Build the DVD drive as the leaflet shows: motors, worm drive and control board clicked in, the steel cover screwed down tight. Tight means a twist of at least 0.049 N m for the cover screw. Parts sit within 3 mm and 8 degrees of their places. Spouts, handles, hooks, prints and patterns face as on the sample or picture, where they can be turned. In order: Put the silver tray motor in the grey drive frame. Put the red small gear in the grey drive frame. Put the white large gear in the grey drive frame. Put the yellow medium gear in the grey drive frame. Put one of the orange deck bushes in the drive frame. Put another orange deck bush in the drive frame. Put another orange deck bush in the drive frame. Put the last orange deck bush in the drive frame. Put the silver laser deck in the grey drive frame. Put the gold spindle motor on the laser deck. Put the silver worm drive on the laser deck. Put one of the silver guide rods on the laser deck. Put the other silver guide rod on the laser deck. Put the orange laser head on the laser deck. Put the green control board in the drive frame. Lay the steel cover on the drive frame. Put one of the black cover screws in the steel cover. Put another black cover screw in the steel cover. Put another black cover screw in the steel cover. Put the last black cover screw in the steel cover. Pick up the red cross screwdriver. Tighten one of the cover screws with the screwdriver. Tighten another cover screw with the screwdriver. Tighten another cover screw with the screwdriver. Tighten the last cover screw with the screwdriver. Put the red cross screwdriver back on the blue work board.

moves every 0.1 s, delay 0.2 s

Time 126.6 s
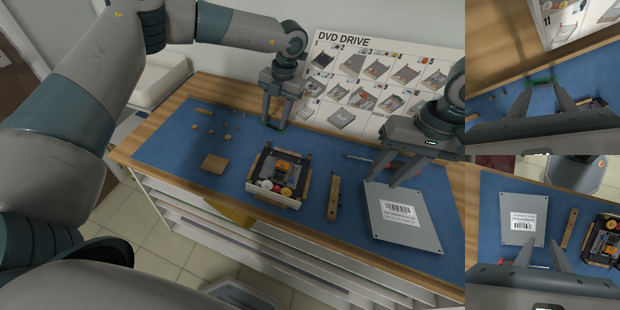C550 R590607317500600500405500532042e649524258 L535618384500600500581500441057e454533362

hold
hold
R498499500 L498499499
hold
hold
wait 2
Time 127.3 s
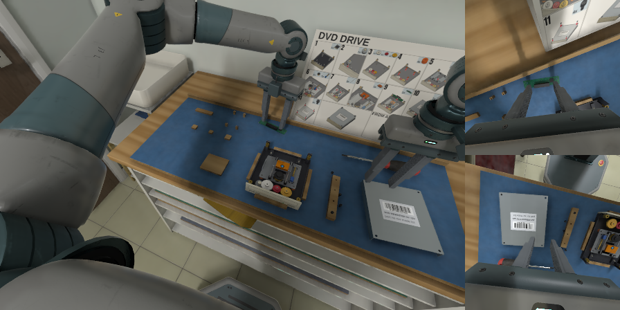C550 R590607317500600500405500532042e649524258 L534618384500600500581500441057e454533362

L499505500
L498510501
L498514501
L499512500
L499508499
hold
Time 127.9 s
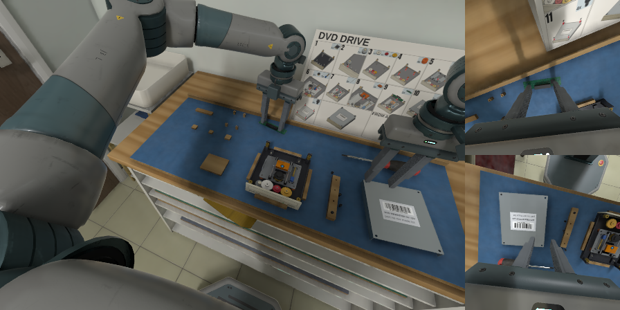C550 R590607317500600500405500532042e649524258 L534621384500600500581500441057e454535362

hold
hold
R499499499 L499499500500500500460
L499499500500500500460
L499499500500500500460
L500499499500500500490
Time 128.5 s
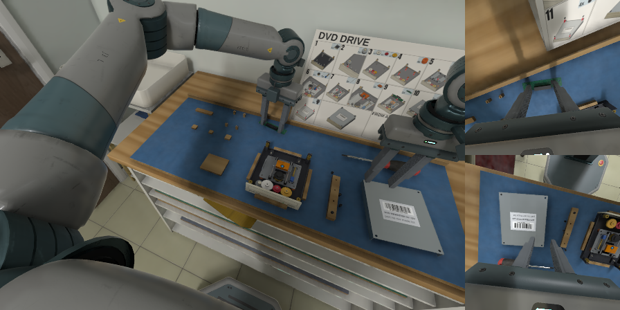C550 R590607317500600500405500532042e649524258 L534623384500600500581500441057e454536362

L500499499500500500490
L500499499500500500490
hold
L499499499
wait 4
L499493499e503495499
L499486499
L500471499500501500500
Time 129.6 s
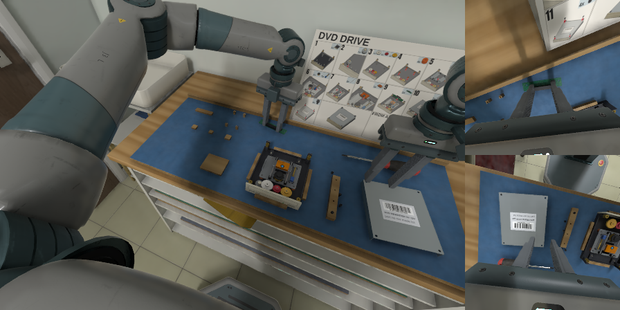C550 R590607317500600500405500532042e649524258 L534623384500600500581500441043e454536362

L500461497500506500500
L501460491500521500500
L502467484500538500500
L503480478500552500500
L504489475500559500500
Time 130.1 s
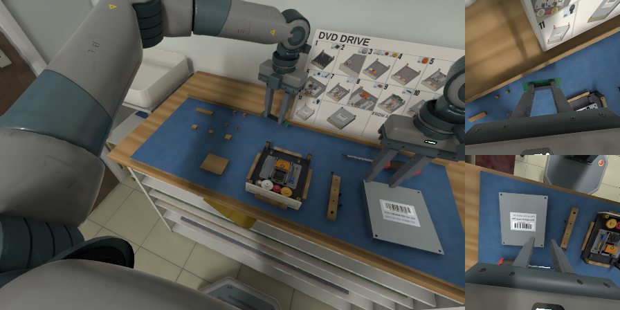C550 R590606317500600500405500532042e649524258 L534611383500600500573500432043e453530361

L504496474500562500500e503504501
L505498474500563500500e504505501
L504499473500563500500e504505501
L505499473500563500500e505506501
L505499474500563500500e505506501
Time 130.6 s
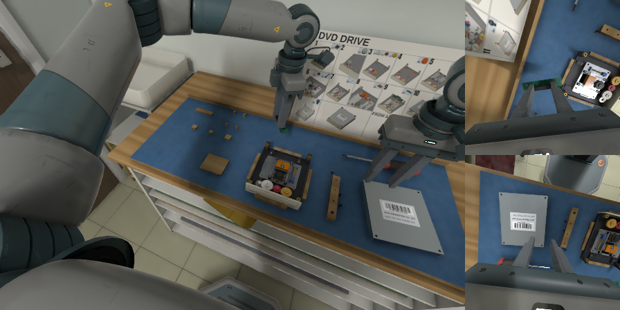C550 R590607317500600500405500532042e649524258 L536608373500600500502500400043e453529361

L505500474500563500500e506507501
L504500474499563500500e506507501
L504499474499563500500
L504499474500563500500
L504499474500563500500
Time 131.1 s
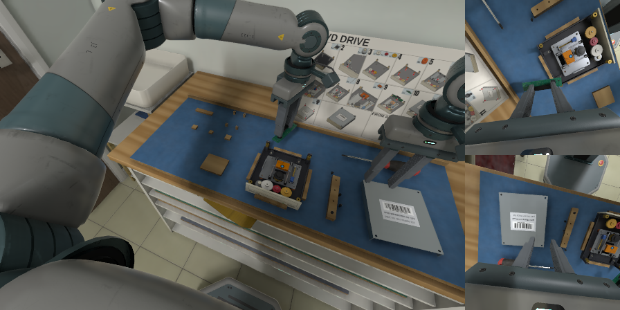C550 R590607317500600500405500532042e649524258 L539608363500600500426500433043e454531361

L504500473500563500500
L504504474500561500500
L504513477500553500500e509512501
L503523483500541500500
L501527489500526500500
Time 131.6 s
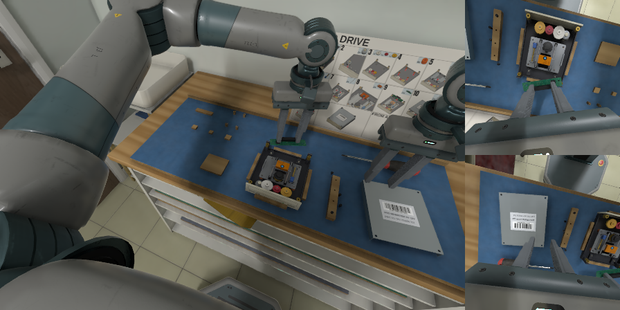C550 R590607317500600500405500532042e649524258 L540609353500600500401500511043e456534362

L500524494
L499515497
hold
L499502499
hold
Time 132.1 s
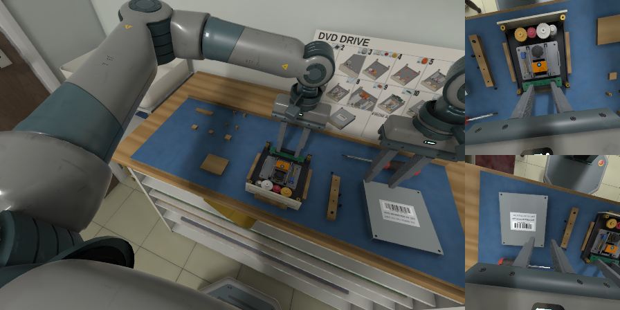C550 R590607317500600500405500532042e649524258 L541618350500600500408500540043e458539362

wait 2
L499503501
L499507501
L498511501
L499513501
L499514500
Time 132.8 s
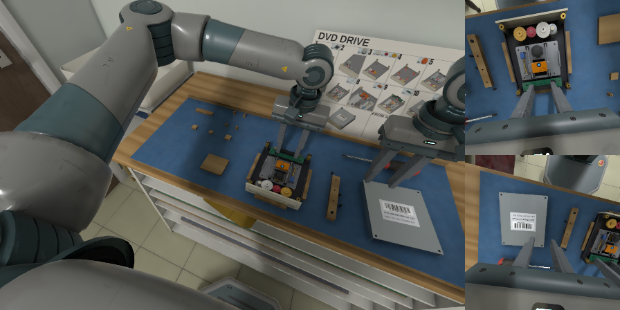C550 R590607317500600500405500532042e649524258 L541619350500600500408500540043e458540362

L499516500
L499517500
L499515500
L499512500
L499508500
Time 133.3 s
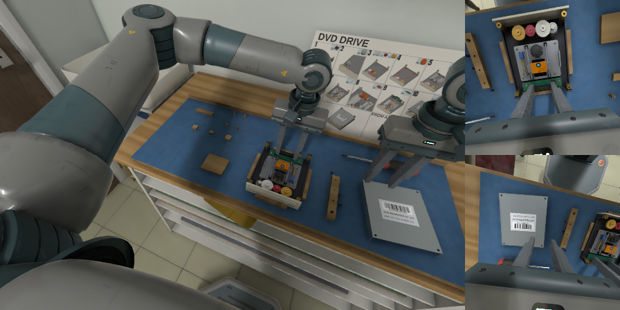C550 R590607318500600500405500532042e649524259 L542621351500600500408500540043e459542363

L499504500
L499501500
hold
hold
hold
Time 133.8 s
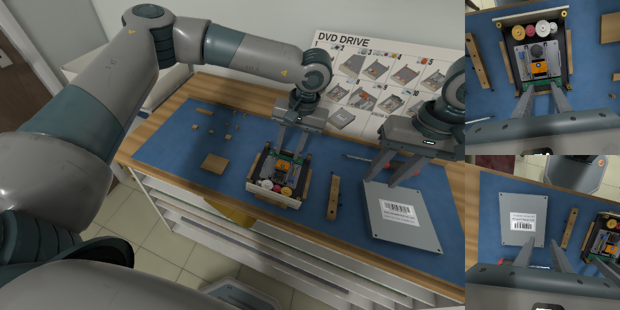C550 R590607317500600500405500532042e649524259 L541621351500600500408500540043e458542363

L499499499
hold
hold
hold
R506500495501500501460 L499499499500500500510
R514500490501499503460 L499499499500500500507
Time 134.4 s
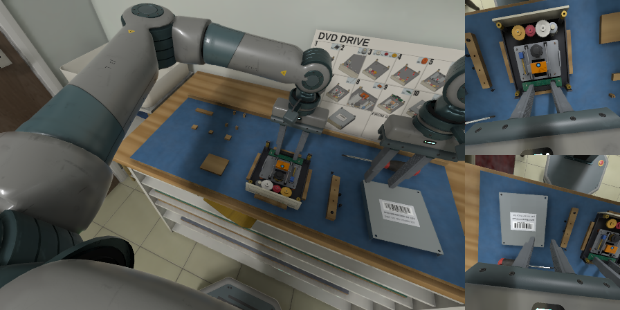C550 R590607317500600500405500532042e649524258 L541621350500600500408500540043e458541363

R528501482502499506470
R540501476503498508500 L500498499
R549502470503497510500 L499493500
R554502468504496511500 L500485499
R555502467503496511500e521525424 L503473495500499499500
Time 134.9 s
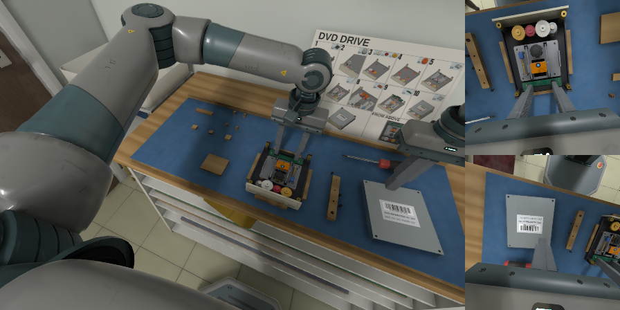C550 R597607313495600501405495531000e655528248 L541621350500600500408500540050e458541362

R555503467503496511500e515523428 L510465488499499498500
R548509470503497510500 L522467475498497496500
R539515476502497508500 L534477461497496494460
R526520484 L543487452497495492460
R514520491501499502500 L546494447497495491460
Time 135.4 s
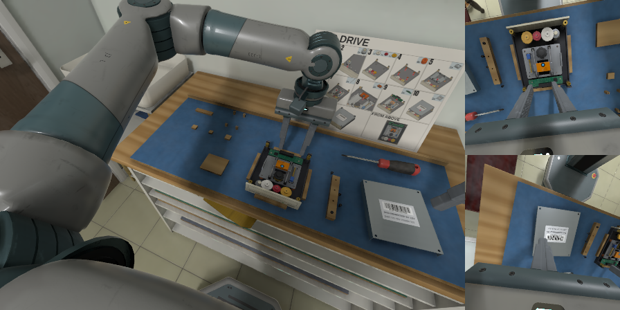C550 R618609301480598505406479526000e663538218 L544611348502600499408502539050e459537362

R505514496 L547498446497495490500
R500507498500500500500 L548499445496495490500e541505490
R499502499 L548499445496494490500
L547501446496494491500
L543507451497495491500
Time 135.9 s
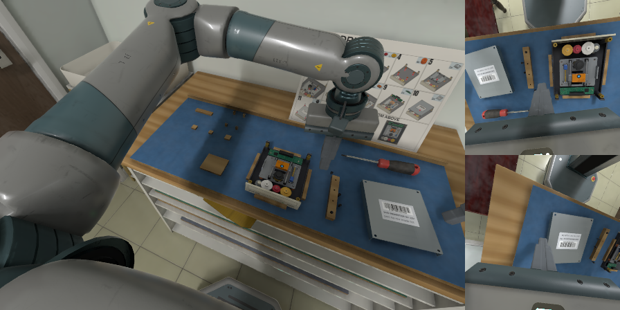C550 R625615297475597506406474524000e663542211 L562608328513599496406513532000e473537359

L536515458498496492500
L525519471
L513520483
L505514493
hold
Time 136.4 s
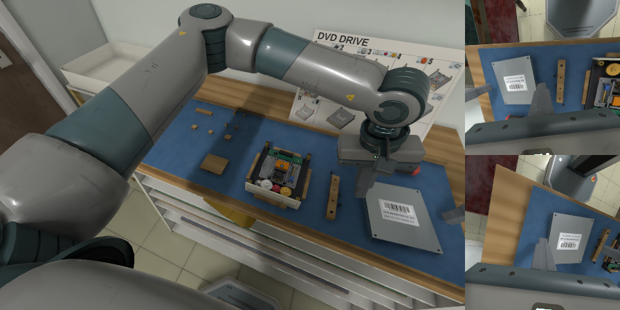C550 R625616297475597506406474524000e663542211 L578612310523597494406524525000e488540355

hold
hold
hold
R497503500 L500504500
R496508501 L500509500500499499500
R495513501 L501513500
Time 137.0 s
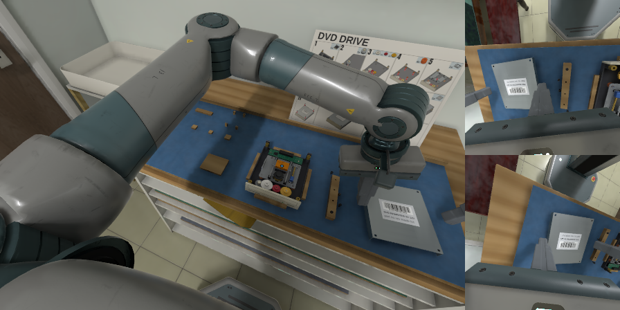C550 R625616297475597506406474524000e663542211 L580616309525597494406525525000e490543354

R495515500 L501515500
R494514500 L502513499
R492510501 L505510498500500500500
R491506502 L506506498
R491503502 L507503498
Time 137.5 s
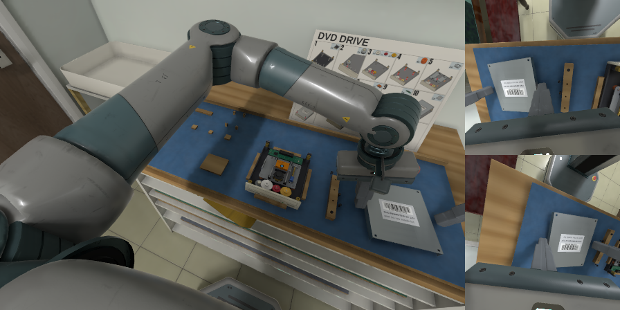C550 R623620297475597506406474524000e663544212 L581621309525597494406526524000e490546354

R491500501 L506501498
R492499501 L506499497
R492499501
hold
hold
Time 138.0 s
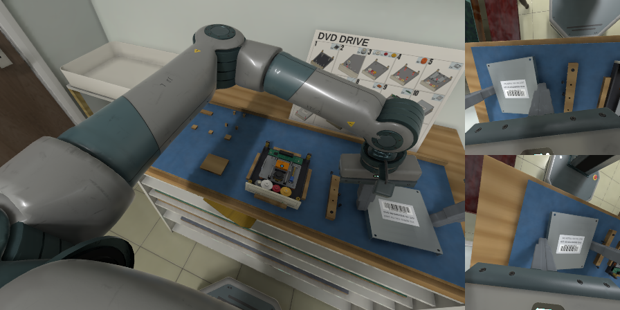C550 R621622298476597506406475524000e664544214 L583622309524597494406525524000e492547353

hold
R493494501e500496501 L505495497
R493488501e500494500 L505488497
R493475501e499489501 L504475498
R490464501 L502463499
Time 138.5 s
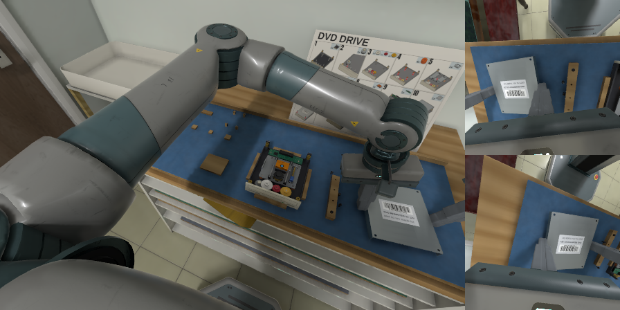C550 R621622298477597506406476524000e663544214 L583622308523597494406524524000e493547353

R480461505 L492460503499501497500
R468465510501501502500 L481464509499502497500
R457475516 L469475515e464488514
R449485519501502502500 L462485519499503498500e457493516
R445492520501503503500 L458492520499503498500
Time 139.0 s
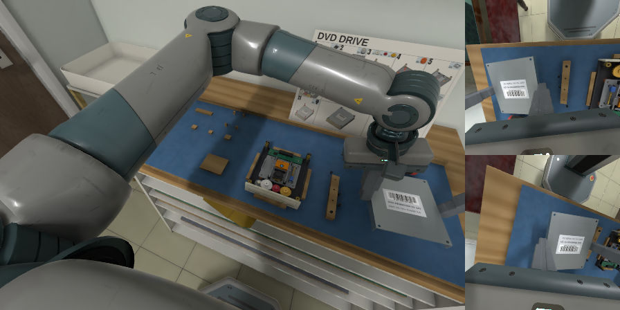C550 R617610300477597506406476525000e663539216 L579610311523597494406524525000e490540354

R444496520501503503500 L457495521499504498500
R444497520501503503500 L456496520
R443498520e488490547 L456497521499503497500
R443498520501503502500 L456498521499503497500
R443498520 L456498521499504498500
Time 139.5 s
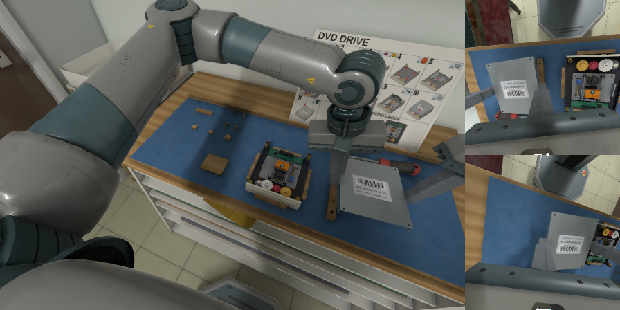C550 R601608306477597506407476529000e661535230 L563608318523597493407524528000e472538360

R443498521501503503500 L456498521499504498500
R443498521502503503500 L456497521e444505504
R443498521502503503500 L456498521499503498500e445502501
R443497521502503502500 L455497520500503498500e444503499
R443497521502503502500 L455498520499504498500e443506497
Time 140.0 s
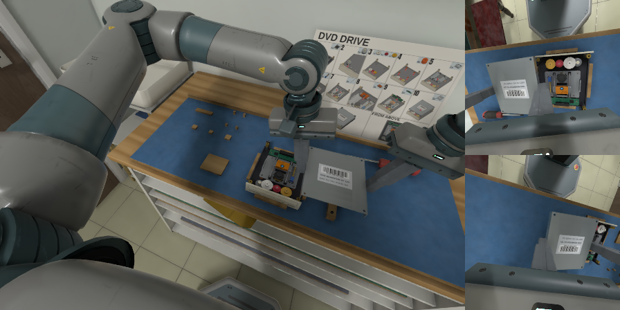C550 R580608314478597507409477533000e655530248 L543608328523597492408524532000e450540363

R443497521 L456498520e443507495
R444498521502503503500 L457498520499503498500
R446498520e470496543 L459499519499503498500
R456501516501502503500e474498535 L468501514
R467503512 L478504509499502498500
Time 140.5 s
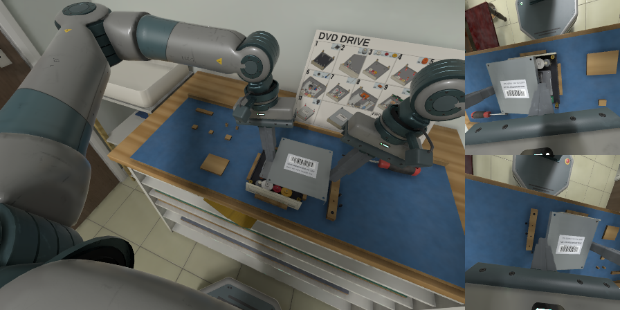C550 R561608322479597508410477537000e645527266 L524608337522597491410524536000e429541361

R479504507 L490504504
R487502504502500503500
hold
hold
hold
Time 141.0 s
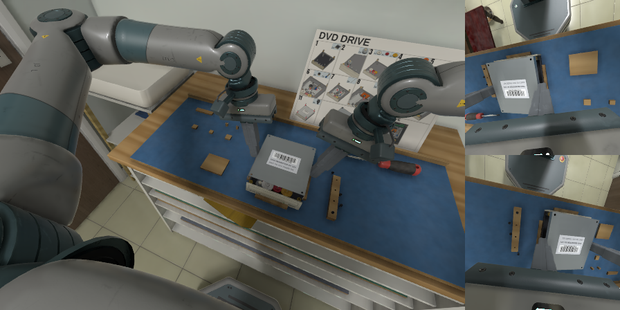C550 R552609325478597508411477538000e638526276 L516610341522597490411524538000e417543359

hold
R495500502 L505500496
R495502502 L505502496
R495504502 L505505495
R495505502501499502500 L505506495499499498500
R495505502 L505506496
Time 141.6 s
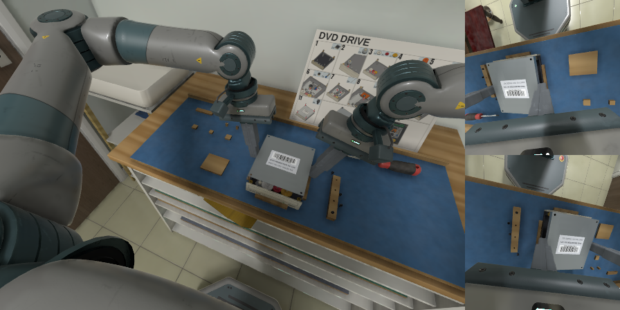C550 R552610325478597509411476538000e638526276 L516610341522597490411524538000e417543359

R495505502 L505505496
R495505502 L505505496
R495505502 L505505496
R494505502 L505505496
R500499499500500500500 L500499499500500500500
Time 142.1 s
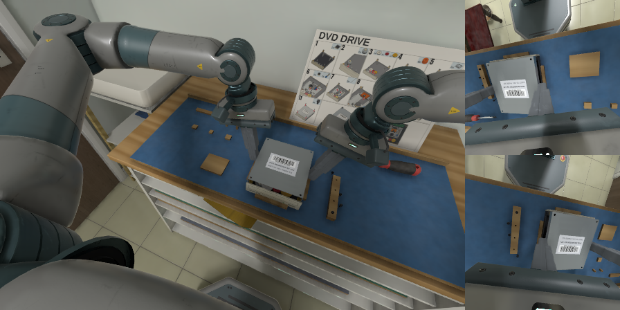C550 R552613325478597508410477538000e638528277 L516613341522597490410524537000e417545359

hold
hold
hold
hold
hold
R496496500501500502500 L505495496499500497500
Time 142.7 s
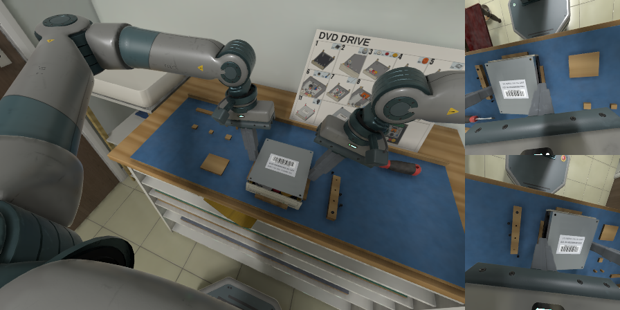C550 R552613325479597508410477538000e638528277 L515614341521597491410523537000e418545359

R494494501502500503500 L508492495499500496500
R494491502 L509490495
R494490502502500503500 L508489495
L507492495500501497500
L507494496
hold
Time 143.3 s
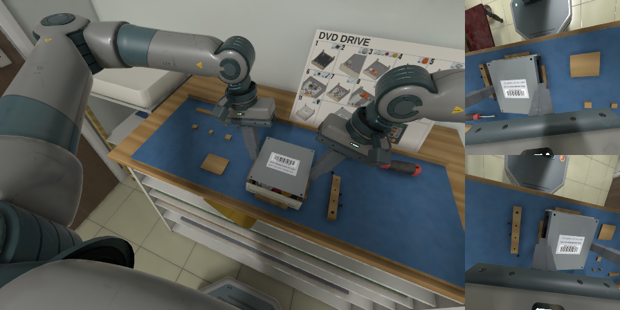C550 R552612325478597509411476538000e638528276 L516612341522597490410524536000e417544359

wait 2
L506498496
R493499502 L506500496
R493501502 L506502496
R493503502502500503500 L506504496
R493504502 L506504496
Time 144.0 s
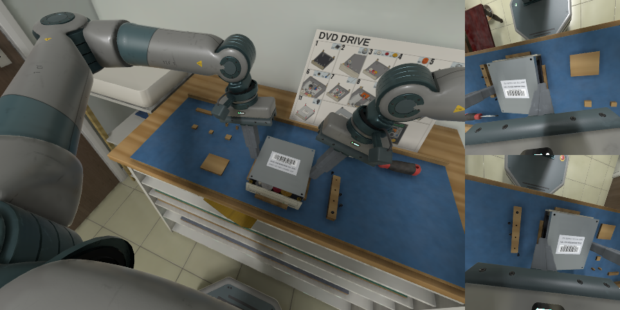C550 R552611325478597509410476538000e638527276 L516611341522597491410524537000e417544359

R493504502 L506505496
R493504502 L506505496
R493504501 L506505496
R493505501 L506505496
R493505501 L506505496
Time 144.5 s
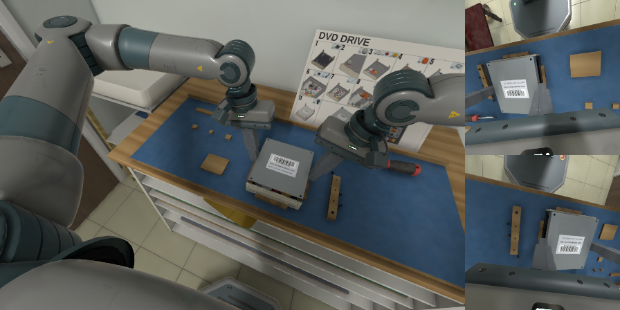C550 R552614325478597509411476538000e638529277 L516614341522597491410524537000e417546359

R493505502 L506505496
R494505502 L506505496
R494504502 L507505496
hold
R493500502
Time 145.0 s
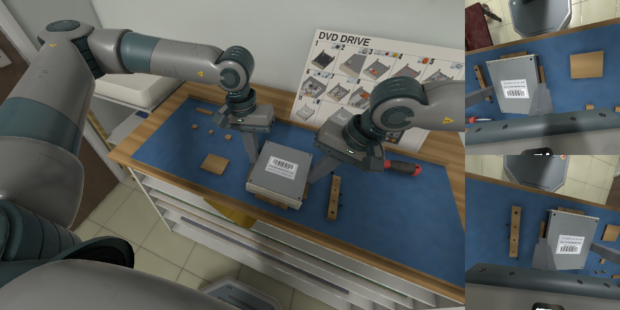C550 R552617325478597509411476538000e638531277 L516617341522597491410524537000e417547359

R500499499500500500500 L500499499500500500500
hold
hold
hold
hold
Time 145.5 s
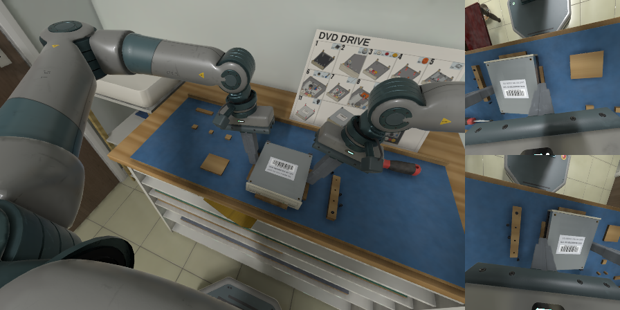C550 R553617325479597509411477538000e638531277 L516617341521597491410523537000e418548360

hold
R500499499501500501500 L499498499500500498500
R502498499502500502500 L497498500500500497500
R504498498502500503500 L495499500
R505498498 L495499501500501497500
L496499500
R502499498
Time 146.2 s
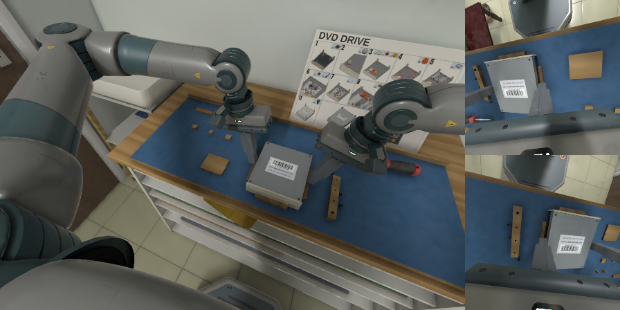C550 R553617325476597510411474538000e640532276 L515617341524597491411525537000e415548359

hold
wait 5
R501499499 L501499499
hold
hold
hold
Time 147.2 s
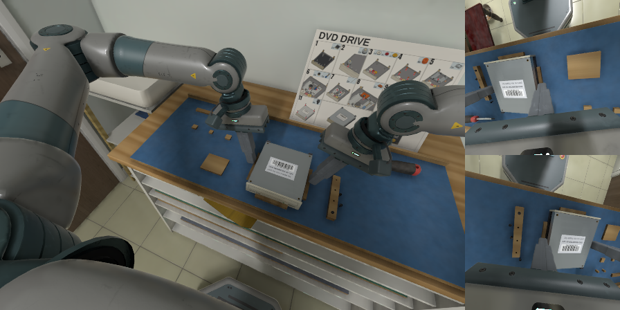C550 R554617324476596510411474538000e641532274 L514617342525596490411527538000e413549358

hold
R502492498501499500500 L498492500
R505485499500498499500 L494484502
R514478503499495496500 L483474509501500502500
R523476509497490493500 L469471516501500504500
R533481518496483487500 L453476526502499506500
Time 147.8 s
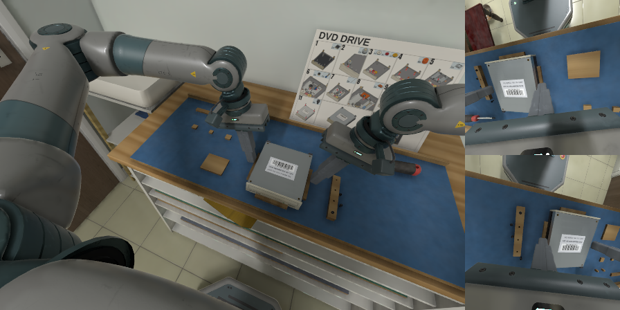C550 R555615324476596510411474537000e641531273 L514616342525596490411527538000e413548358

R538491525496478484517 L442484532503499507500e460489482
R538504527496477483500 L436492537504500509500e457491480
R532516524497480485500 L433496538504500510500
R523522515498487489500e487506517 L433497539504500510500
R513523508 L433497538504500510500
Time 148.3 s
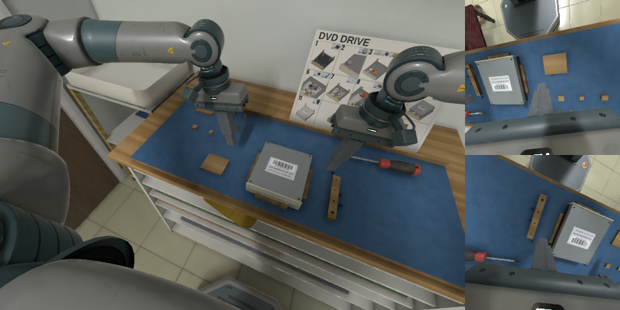C550 R567610331490599502402489518000e638526276 L497608352518598493410519538000e400543352

R506516502501497497500 L436497537504500509500
L441498533504500509500
L452498527503500508500
L465498519502500506500
L480498511502500504500
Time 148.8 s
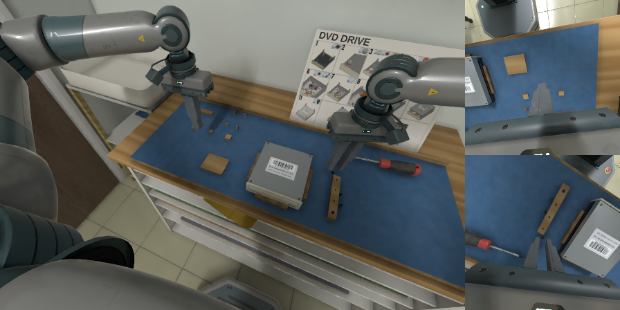C550 R572617335499600500400499506017e635528280 L471607367506600498408507539000e386543344

L491499505
hold
L499499499
hold
hold
